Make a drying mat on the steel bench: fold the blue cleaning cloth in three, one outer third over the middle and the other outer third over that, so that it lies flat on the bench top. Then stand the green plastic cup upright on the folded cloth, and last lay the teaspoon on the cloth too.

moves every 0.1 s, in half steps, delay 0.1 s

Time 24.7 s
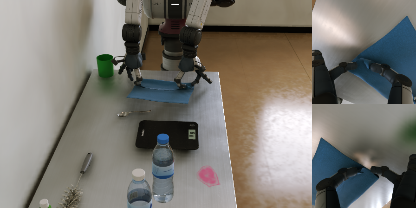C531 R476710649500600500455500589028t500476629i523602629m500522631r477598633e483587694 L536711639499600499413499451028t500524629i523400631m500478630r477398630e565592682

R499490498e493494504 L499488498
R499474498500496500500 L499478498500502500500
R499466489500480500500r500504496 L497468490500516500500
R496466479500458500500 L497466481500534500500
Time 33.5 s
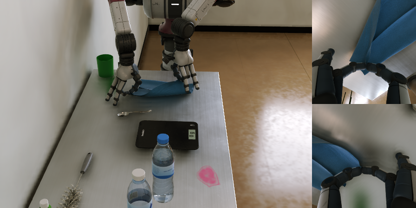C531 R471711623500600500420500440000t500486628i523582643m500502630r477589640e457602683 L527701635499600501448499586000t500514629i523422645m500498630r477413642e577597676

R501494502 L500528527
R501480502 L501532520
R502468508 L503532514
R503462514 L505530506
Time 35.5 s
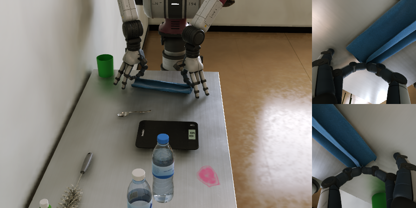C531 R478710653501600501420502440000t500486628i523578645m500502630r477589640e461586693 L539711639499600500449499586000t500514629i523422645m500498630r477413641e583597676

hold
hold
L502502499
Rt500505497i500502499m500493495r500501499 Lt500495497i500498499m500507495r500496497
Rt500499499i500508496m500505499r500504497 Lt500501499i500491495m500495499r500492494
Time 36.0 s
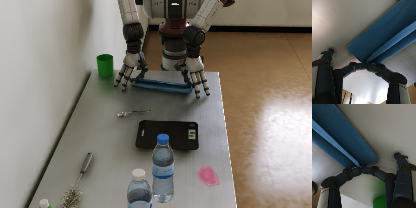C531 R478711653501600501420501440000t500486628i523579645m500502630r477589640e462586693 L539711639499600500449499586000t500514629i523422645m500498630r477413641e583597676

Rt500492500i500516491m500516500r500512491 Lt500507500i500480487m500484500r500486489
R500502500t500490501m500519501r500513490 Lt500509500i500485491m500481500r500487490
Ri500513491 Li500487491r500489491
R500500500i500511492r500506494 Lt500505501i500492494r500494495
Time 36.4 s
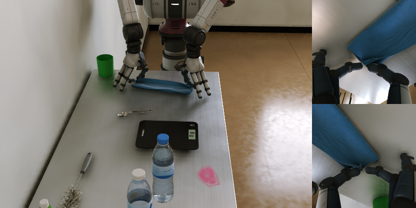C531 R478711653501600501420501440015t500481628i523592638m500514630r477596635e461586693 L539711639499600501448499586015t500519629i523406636m500486630r477405636e583597675

Li500494495r500493494
Rr500503497 Lt500501500r500496496
Rr500502498 Lr500496496
Lr500498498
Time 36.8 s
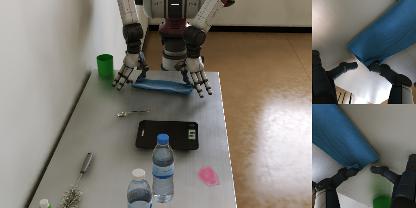C531 R478711653501600501420502440028t500476629i523602630m500522631r477599632e461586693 L539711639499600501448499586027t500523629i523398630m500478630r477399631e583597675

R500494500 L500490500
R500484500 L500476500
R498470501501498502500r500503498 L504456500
R497458504502496504500 L512436501
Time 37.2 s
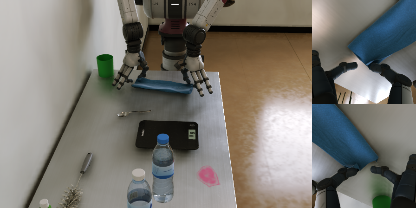C531 R478709653501600501420501440029t500476629i523602630m500522631r477598633e461584695 L539707639499600501448499586027t500523629i523398629m500478630r477397629e585594677

R493446508505494506500r500504496 L521418498e537460528
R488436513510490511500 L530410498e548460532
R483430515513484516500 L549412500e558462536
R478428518516480519500 L566422502e566466538
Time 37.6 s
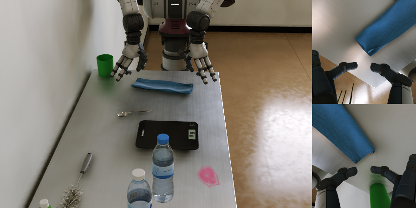C531 R476698655496600505423500436029t500476629i523602630m500522631r477601630e461579700 L543693639499600501448499586027t500523629i523398629m500478630r477397629e591587682

R469432527520478521500 L583438505
R461442533522476525500e510480524 L593456507
R453458540522474527500 L598466509
R446474545522474527500 L600468508
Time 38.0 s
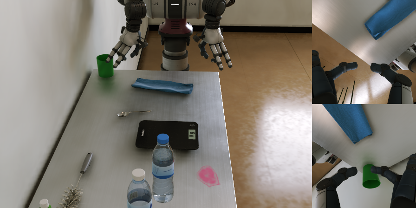C531 R469684660480597515434498425029t500476629i523602630m500522631r477602629e463574706 L560679640499600500448499586027t500523629i523398629m500478630r477397629e607581691

R447484547522476525500 L596468508e573496542
R454490541517480521500 L589470509e567502540
R463494532513484518500 L575476507
R472496525511486512500 L556482505
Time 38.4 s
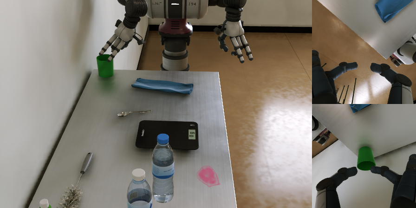C531 R458680670460589523448500414029t500476629i523602630m500522631r477602629e466571710 L580672641498600501448499586027t500523629i523398629m500478630r477397629e622580700

R483498515506492508500 L533488503
R492500506 L514496502
R498500501501500502500 L502500499
hold
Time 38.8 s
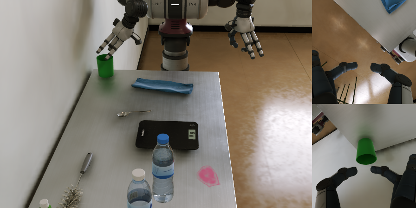C531 R454679674453585525454501411029t500476629i523602630m500522631r477602629e468571710 L588669642499600501448499586027t500523629i523398629m500478630r477397629e628580704

hold
hold
hold
Rt500493507i500496503m500507506r500496504
Rt500479515i500487510m500524515r500486510
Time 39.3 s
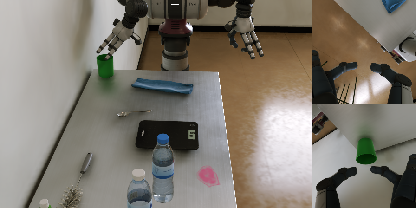C531 R454679673453585525454501411029t500476629i523602630m500522631r477602629e468571710 L588670642499600501448499586027t500523629i523398629m500478630r477397629e627580704

Rt500460517i500479514m500536516r500477515
Rt500457509i500477513m500539509r500477513
Rt500468501i500483508r500484508
Rt500483497m500513499
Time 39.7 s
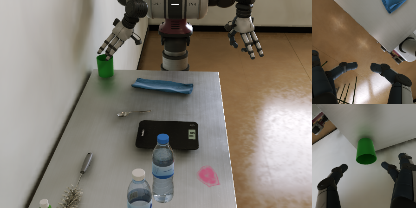C531 R454679673453585525454501411099t500442647i523583643m500558648r477582643e468571710 L588670642499600501448499586027t500523629i523398629m500478630r477397629e627580704

Rm500507498
Rt500497499m500505499
R498502501t500504500i500494501m500496500r500494501
R494512501t500512500i500487500m500488500r500487500
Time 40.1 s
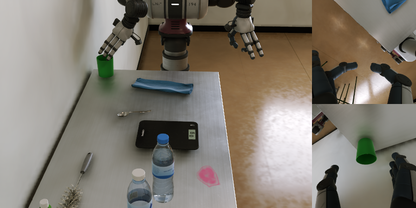C531 R454679673453585525454501411126t500425645i523574646m500573647r477574646e468571710 L588670642499600501448499586027t500523629i523398629m500478630r477397629e627580704

R489524501t500512500i500488500r500488500
R485538501t500510499i500489499m500491499r500490499
R481548503t500507500i500495500m500497500r500496500
R479552506t500505500i500496500m500496500r500496500
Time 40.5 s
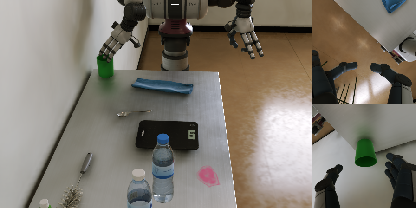C531 R452684674453585525454501411105t500438645i523560647m500560647r477560647e468573708 L588670642499600501448499586027t500523629i523398629m500478630r477397629e627580704

R477552507t500497500m500498500r500498500e492524471
R476548510t500498500i500497500m500497500r500496500
R476544510t500502500i500497500m500497500
R482536509t500505500
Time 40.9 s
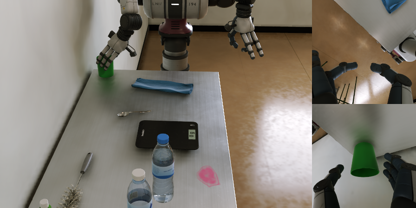C531 R447696675453584525454501411100t500439645i523556646m500556647r477556647e467579700 L588670642499600501448499586027t500523629i523398629m500478630r477397629e627580704

R488524506t500502500i500499500m500501500r500499500
R493512504t500504500i500497500m500498500r500498500
Ri500499500m500499500r500499500
Ri500498500m500498500r500498500
